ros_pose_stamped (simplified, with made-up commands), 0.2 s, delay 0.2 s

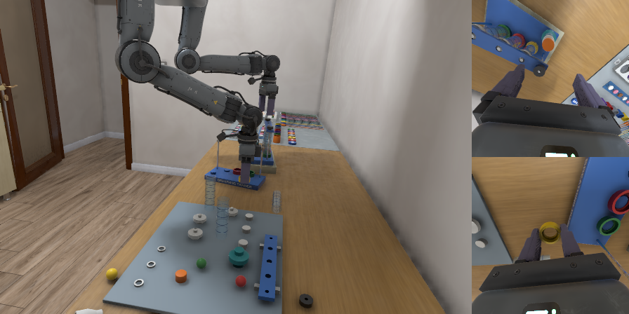R 282 -53 60, 1 0 -100, -12 99 0, 39. L 310 386 222, 0 0 -100, -42 91 0, 94. Base. Camera 375 -958 428, -13 94 -31, 99 16 6
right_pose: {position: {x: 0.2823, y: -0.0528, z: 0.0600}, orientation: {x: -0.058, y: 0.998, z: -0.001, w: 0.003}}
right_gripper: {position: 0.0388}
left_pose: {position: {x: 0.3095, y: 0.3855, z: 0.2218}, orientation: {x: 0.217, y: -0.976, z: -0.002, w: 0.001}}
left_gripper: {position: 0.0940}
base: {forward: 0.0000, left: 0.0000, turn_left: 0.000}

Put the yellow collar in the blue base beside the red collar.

right_pose: {position: {x: 0.2316, y: 0.0317, z: 0.0617}, orientation: {x: -0.038, y: 0.999, z: -0.001, w: 0.003}}
right_gripper: {position: 0.0329}
left_pose: {position: {x: 0.3095, y: 0.3856, z: 0.2219}, orientation: {x: 0.217, y: -0.976, z: -0.001, w: 0.000}}
base: {forward: -0.0001, left: 0.0000, turn_left: 0.000}
